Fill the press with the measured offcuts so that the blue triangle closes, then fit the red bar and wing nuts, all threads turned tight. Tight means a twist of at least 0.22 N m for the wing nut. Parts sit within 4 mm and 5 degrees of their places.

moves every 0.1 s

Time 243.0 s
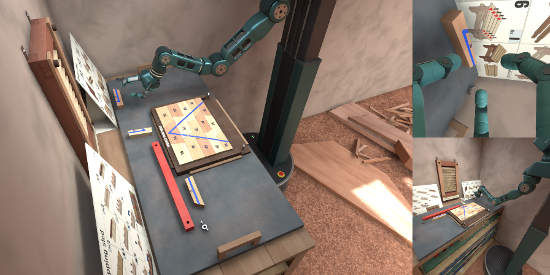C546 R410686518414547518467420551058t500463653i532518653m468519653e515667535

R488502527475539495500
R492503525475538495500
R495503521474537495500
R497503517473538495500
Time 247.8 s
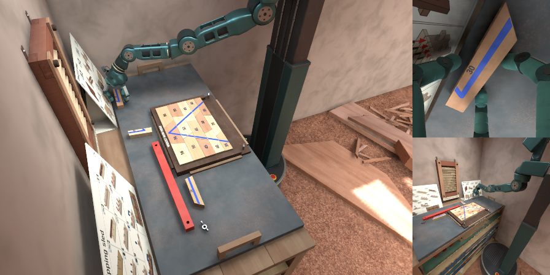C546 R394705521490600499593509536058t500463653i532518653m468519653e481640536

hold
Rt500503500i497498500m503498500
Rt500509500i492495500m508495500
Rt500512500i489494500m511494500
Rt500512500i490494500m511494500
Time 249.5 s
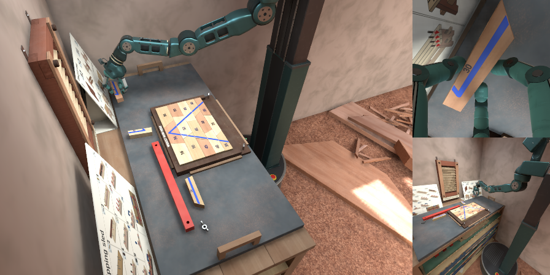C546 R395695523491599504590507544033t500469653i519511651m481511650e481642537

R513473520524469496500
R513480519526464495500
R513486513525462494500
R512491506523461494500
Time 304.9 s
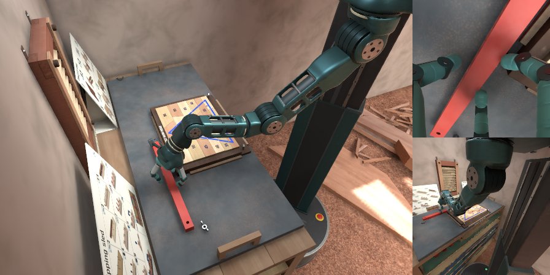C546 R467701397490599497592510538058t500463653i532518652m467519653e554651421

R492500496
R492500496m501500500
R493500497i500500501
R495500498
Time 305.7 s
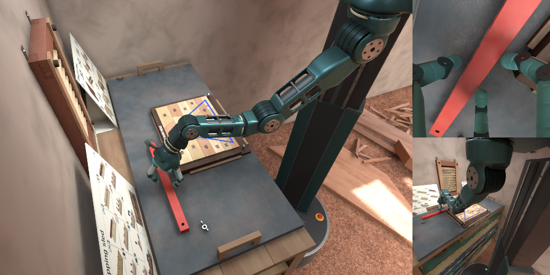C546 R465700396490599496592511538057t500463653i532519653m468518652e551648420

hold
R500501499502500494500i500500499
R500500499504500490500
R499497498503500492500
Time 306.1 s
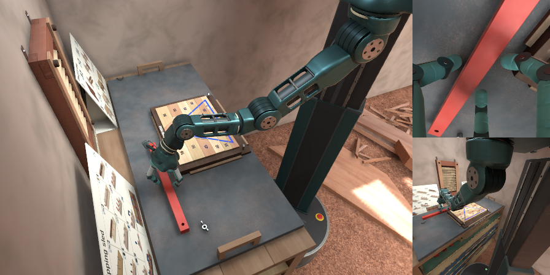C546 R465700395499600500592501539057t500463653i532518652m468518652e547644419

hold
R501503500
R501509501
R501511501
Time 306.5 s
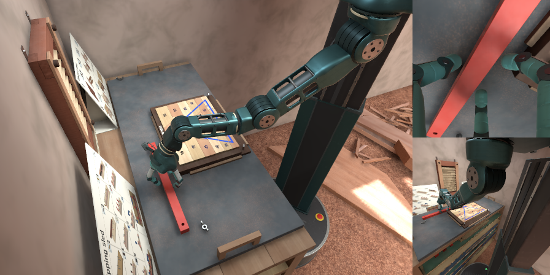C546 R465702395500600500592500539057t500463653i532519652m468518652e546642418

R499510500
R499508499
R500505499
R500502500
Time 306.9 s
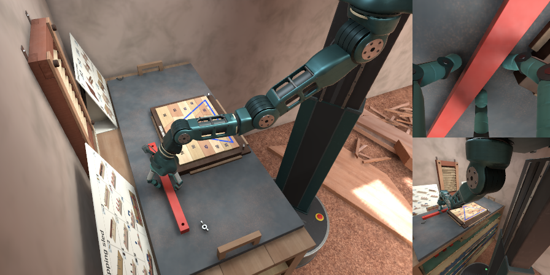C546 R465705395500600500592500539057t500463653i532519652m468518652e545641418

hold
R500500500
Rt500503500i498499500m502499500
Rt500509500i493496500m507496500
Rt500512500i490494500m510494500
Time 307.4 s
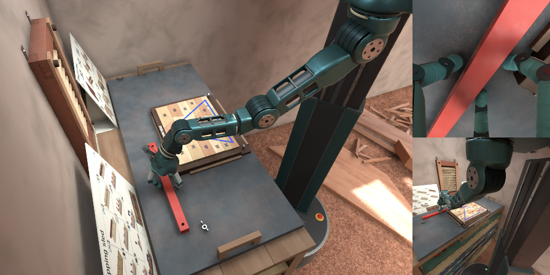C546 R465706395500600500592500539052t500466653i530517652m470517652e545641418

Rt500512500i490494500m510494500
Rt500501500i495497501m505497500
Rt500499499i502501500m506496499
Rt500509496i492496496m509495496
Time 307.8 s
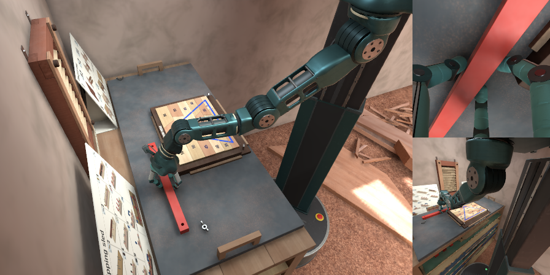C546 R465705395500600500592500539041t500470653i525514653m476514654e545641418

Rt500517494i485491493m515491493
Rt500523492i479488490m519488490
Ri483490492
Rt500521492i486491493m516490492
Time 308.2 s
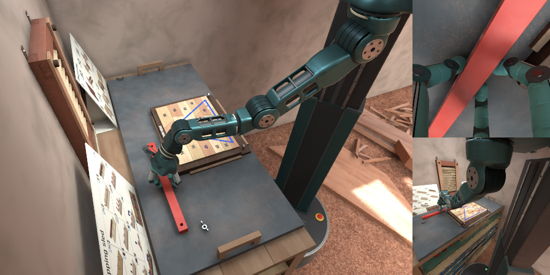C546 R465706395500600500592500539032t500470653i519511651m482511651e545641418

Rt500522491i488492494m513491493
Ri489492494m512491493
R500498500i489491494m512490493
R500486500i490491494m512490493
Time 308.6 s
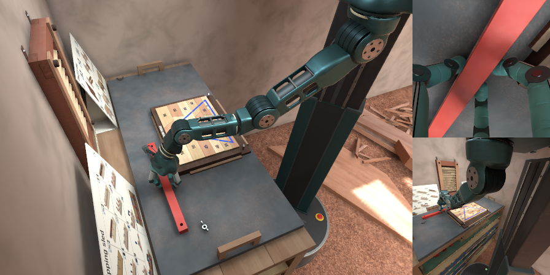C546 R465705395500600500592500539032t500470654i518511651m482511651e545641418

R500472500i490490494m511489493
R500460501500499500500i490490494m511489493
R502456505t500523491i491489494m511489493
R505462520i491489494m510488493
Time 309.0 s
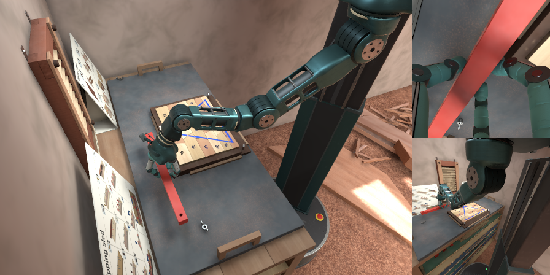C546 R466689397500600500592500539032t500470654i518511650m482510651e545642419

R510475538500499499500i491488494m510488493
R516488553i492488494m510487493
R520495561499499499500i492488494m509487493
R525499564i492488494m509487493
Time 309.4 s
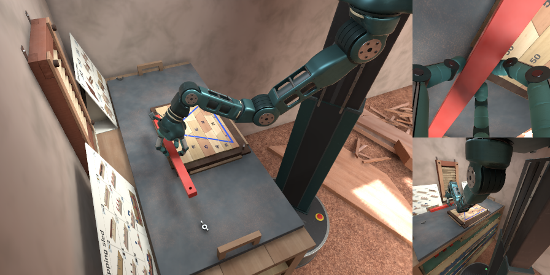C546 R473684419501600499591500541032t500470654i518511650m482510651e550648429

R528499562500499500500i493487495m508487494
R531500559500499500500i493487495m508486494
R534500557t500523490i493487495m508486494
R537500556500500500500i494487495m507486494
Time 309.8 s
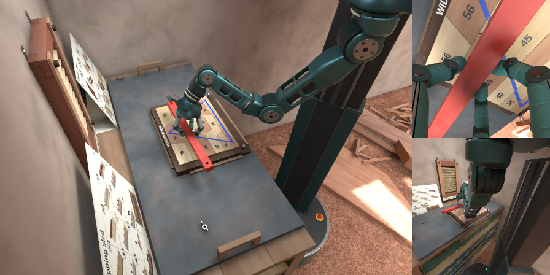C546 R487684443500600499591501541032t500470653i518511651m482511651e560657441

R539500555i494487495m507486494
R542501553500501501500i495487495m507486494
R545501550500502501500i495487495m506486494
R548501546500502501500t500524490i495486495m506486494
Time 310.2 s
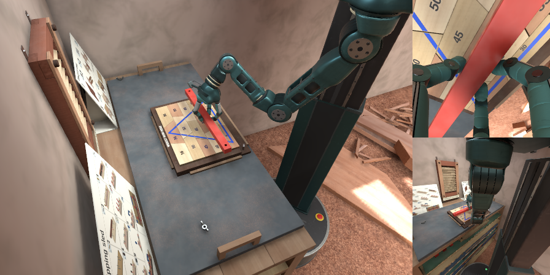C546 R505685465498600498592503540032t500470653i519511650m482511651e572663450

R548501541500502501500i495486495m506486494
R544503534500502501500i495487496m506486495
R537506527i495487496m506486495
R523512516500501500500i495487496m506486495
